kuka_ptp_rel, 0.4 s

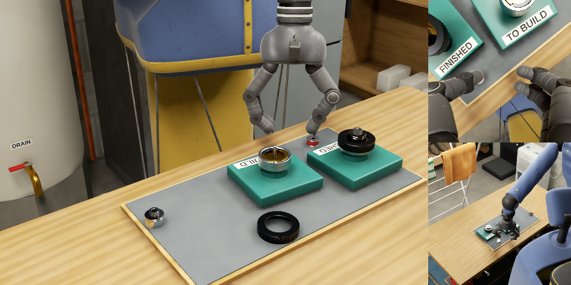R joints 125 8 -117 134 -62 3 -36, 524 26 52, 21 -8 -97, -39 -92 -1, 55, tips 0 -40 171, 15 38 170, -15 38 170. Torso joints 580. Camera 1311 -288 494, -85 19 -49, 23 97 -3

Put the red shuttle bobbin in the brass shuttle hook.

PTP_REL {A1 1.09, A2 -4.03, A3 0.77, A4 2.43, A5 -1.10, A6 -7.16, A7 -5.15}
GRIP(50.4)
SET_thumb({thumb_x 0.0, thumb_y 1.4, thumb_z 1.9})
SET_index({index_x 0.0, index_y -4.0, index_z -2.9})
SET_middle({middle_x 0.0, middle_y -3.0, middle_z -2.9})
